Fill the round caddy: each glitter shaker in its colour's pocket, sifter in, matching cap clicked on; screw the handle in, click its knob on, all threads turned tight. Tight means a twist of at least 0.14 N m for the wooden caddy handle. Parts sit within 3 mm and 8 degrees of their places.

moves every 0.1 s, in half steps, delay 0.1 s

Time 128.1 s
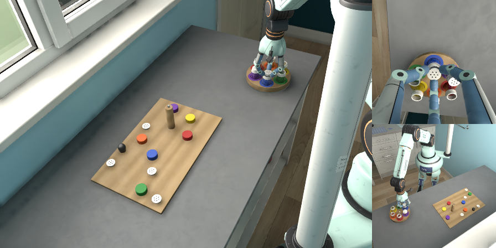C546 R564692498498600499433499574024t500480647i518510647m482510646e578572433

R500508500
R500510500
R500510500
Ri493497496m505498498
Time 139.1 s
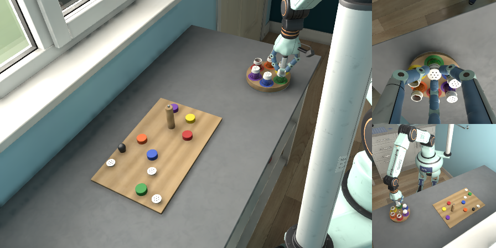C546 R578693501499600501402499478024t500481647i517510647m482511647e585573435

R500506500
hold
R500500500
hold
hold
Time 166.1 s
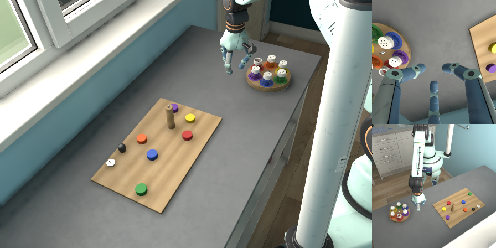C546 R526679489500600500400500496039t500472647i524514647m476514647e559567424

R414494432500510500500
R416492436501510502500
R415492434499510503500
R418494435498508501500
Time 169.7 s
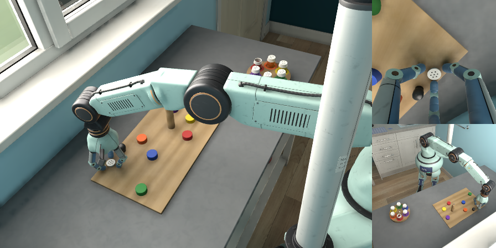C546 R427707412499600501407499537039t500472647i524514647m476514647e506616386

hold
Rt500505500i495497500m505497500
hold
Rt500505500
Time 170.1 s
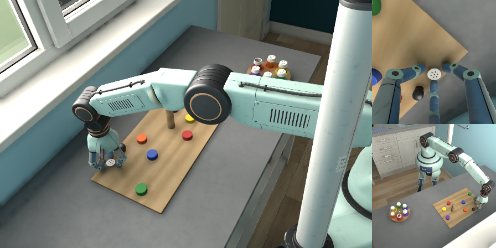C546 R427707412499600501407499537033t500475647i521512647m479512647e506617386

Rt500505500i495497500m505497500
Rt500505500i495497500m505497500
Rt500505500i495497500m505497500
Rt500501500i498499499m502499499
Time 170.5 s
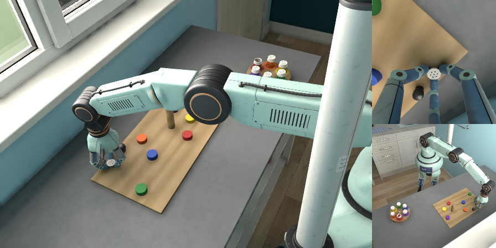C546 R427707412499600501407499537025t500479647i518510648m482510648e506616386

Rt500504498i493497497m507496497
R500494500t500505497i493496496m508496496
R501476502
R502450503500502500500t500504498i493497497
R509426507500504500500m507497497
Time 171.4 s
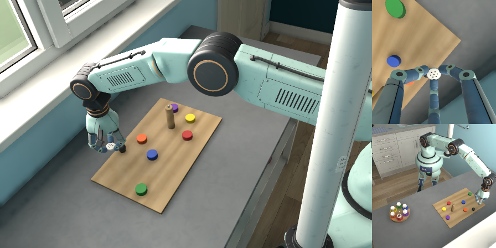C546 R433685417498600501409498541024t500480646i518510647m483510647e513591390

R568454557499506498500
R574466563500506500500
R580478569500508500500
R583488570499508498500
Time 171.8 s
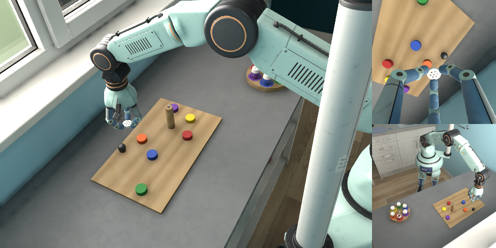C546 R449676430498600501411498546024t500480646i518510647m483510647e523576397

R583496570499508498500
R584500571501508497500
R583504570501508497500
R583506570500508500500
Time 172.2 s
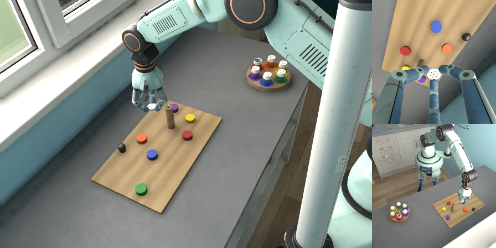C546 R465675443499600501414498551024t500480646i518510647m483510647e530570402

R584506571500508500500
R582506568500506500500
R582506568502506499500
R585506570501508497500
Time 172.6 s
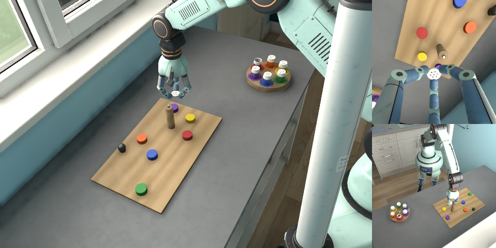C546 R483676458498600501417498556024t500480646i518510647m483510647e540567410

R585508570499508498500
R582508568500508500500
R584508571502508499500
R584506571502508499500
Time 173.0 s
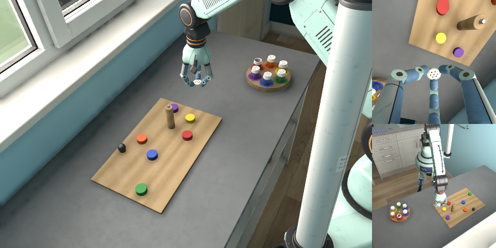C546 R501678473498600501420498560024t500480646i518510647m483510647e549567417

R584506569502508499500
R585508570502508499500
R582508568500508500500
R583508570499508498500
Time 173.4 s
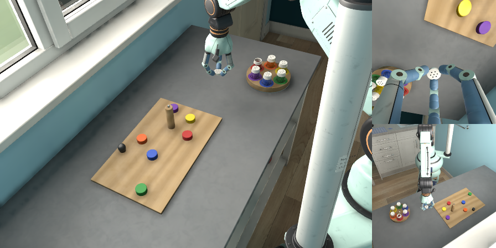C546 R519679489499600501424498565024t500480646i518510647m483510647e557570424

R583508570501508497500
R583510570502508499500
R582512568502506499500
R584514569500506500500
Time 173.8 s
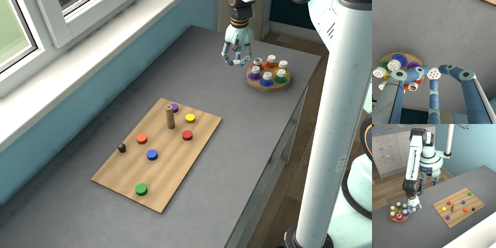C546 R538681504499600501428499569024t500480646i518510647m483510647e565577432

R577516564500508500500
R568518557502508499500
R551518544
R532518527502502499500
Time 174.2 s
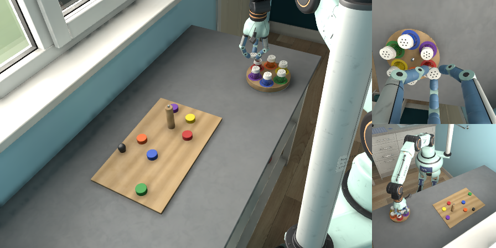C546 R554685518499600501432499573024t500480646i518510647m483510647e574588440

R517514513
hold
hold
hold
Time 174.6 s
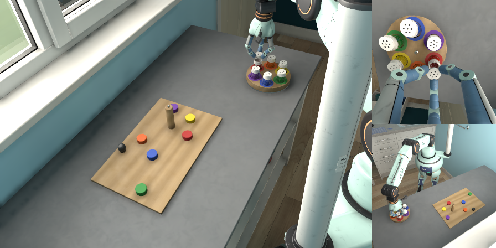C546 R559687522499600501432499574024t500480646i518510647m483510647e576593442

R500504500
R500508500503502501500
R500510500
R500510500503500501500
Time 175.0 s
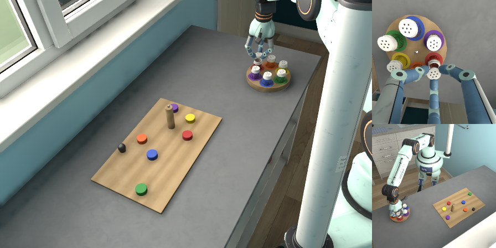C546 R559688522499600502433498574024t500480646i518510647m483510647e576592442

R500512500
R499512498503500501500
R499512498
R498508501
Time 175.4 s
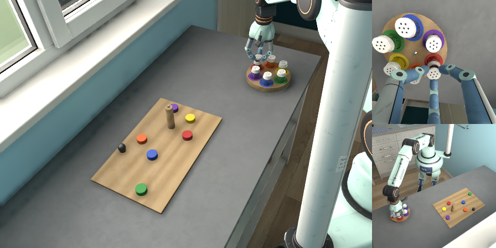C546 R559691522499600504433496574024t500480646i518510647m483510647e576592441

R500510500
R500510500
R500510500
R500508500
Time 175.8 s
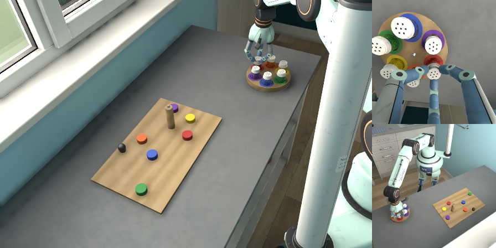C546 R559693521499600504433496574024t500480646i518510647m483510647e576593442

R500506500
hold
hold
Rt500502499i495498498m506497497
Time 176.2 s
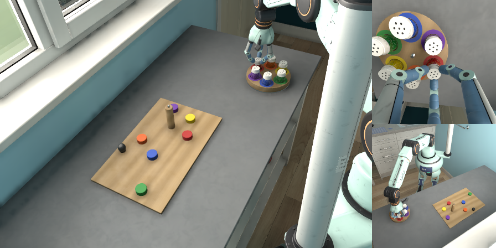C546 R559694522499600504433496574024t500480646i517510647m483510647e576594442

Rt500501500i498499499m502499499
Rt500499500i501501500m499501500
Rt500497500i503502500m497502500
Rt500495500i504503500m495503500
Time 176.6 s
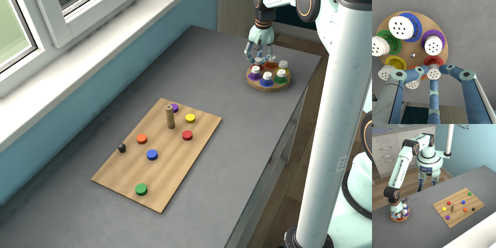C546 R559694521499600504433496574026t500479646i519510647m482511647e576594442

Rt500488500i509506500m489506500
Rt500492500i507505500m491505500
Ri505503500m495503500
hold
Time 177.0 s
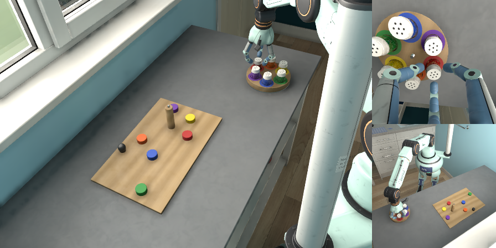C546 R559694521499600504433496574046t500469646i526515647m473516647e576594442

hold
R500498500
R500484500
R495470496500498500500
R474466476500490500500
R452472454499484498500
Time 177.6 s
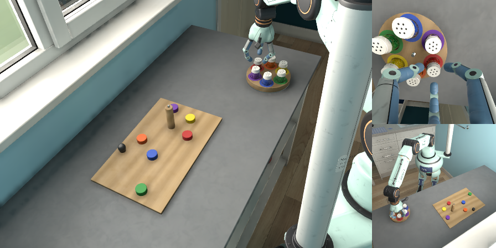C546 R558690521499600504432496573047t500469646i527515647m473516647e575589440

R434484439499478498500
R423496429497474499500
R418504423497474499500
R420510424497474499500
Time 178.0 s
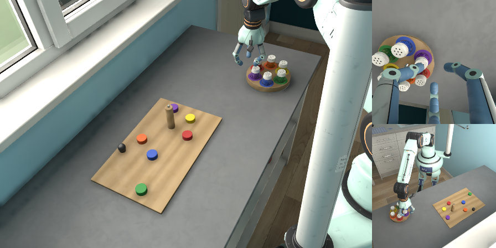C546 R545687509499600504422497562047t500469646i527515647m473516647e569580435

R420512424497474499500
R421514426497474499500
R420516424497474499500
R421516426498474501500
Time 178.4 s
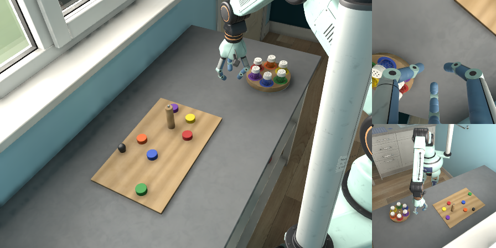C546 R528690492499600502411498545047t500469646i527515647m473516647e560574429

R421516426500474500500
R420516424499474498500
R419516425497474499500
R422516427497474499500
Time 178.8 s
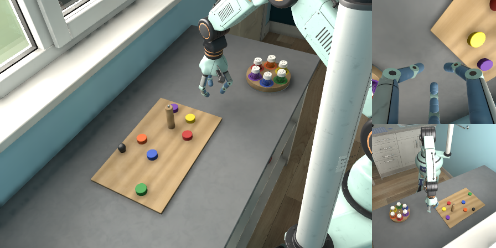C546 R510693475500600502404499527047t500469646i527516647m473516647e550573422

R431516434498476501500
R441514442498480501500
R458508460498486501500
R474504476500492500500
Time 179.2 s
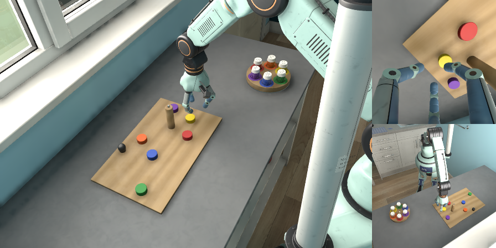C546 R495696461500600501400500509047t500469646i527516647m473516647e541574416

R487504487500496500500
R495502496
R500500500
hold
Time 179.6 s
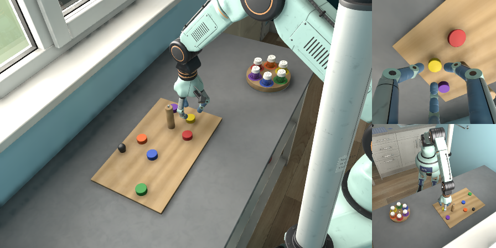C546 R492697458500600500400500505047t500469646i527516647m473516647e539575415

R500502500
R500512500
R499524498
R497532499
R497536499
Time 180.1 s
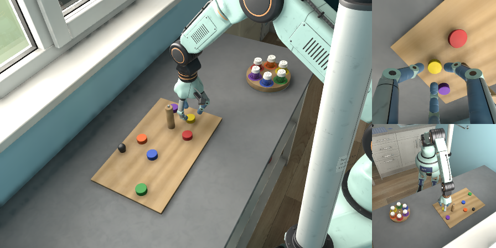C546 R492700457500600500400500506047t500469646i527516647m473516647e538576415

R500530500
R500520500
hold
R500502500
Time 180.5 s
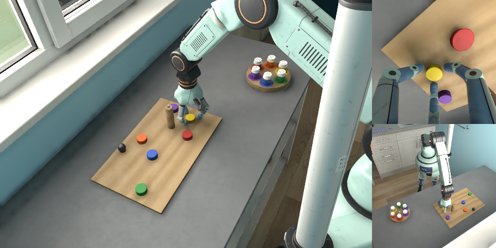C546 R491706457500600500400500506047t500469646i527516647m473516647e536581417

hold
hold
Rt500504501i495497500m505497500
hold
Rt500505500i495497500m505497500
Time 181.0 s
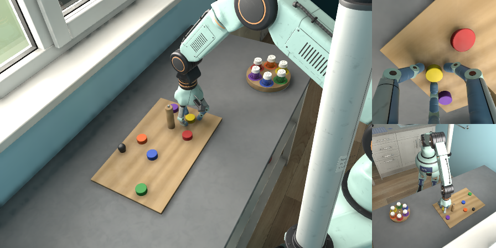C546 R491706457500600500400500506040t500472647i524514647m476514647e536581417

Rt500506500i495497500m505497500
Rt500506500i495497500m505497500
Rt500506500i495497500m505497500
Rt500503498i496497498m504497498
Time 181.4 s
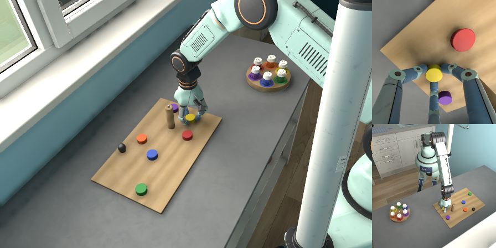C546 R491706457500600500400500506032t500476648i520512648m479512648e536581417

Rt500508496i489494494m511494494
Rt500513493i483490490m517490490
Rt500515493i481489490m518490490
R500492500
R503478501t500514494
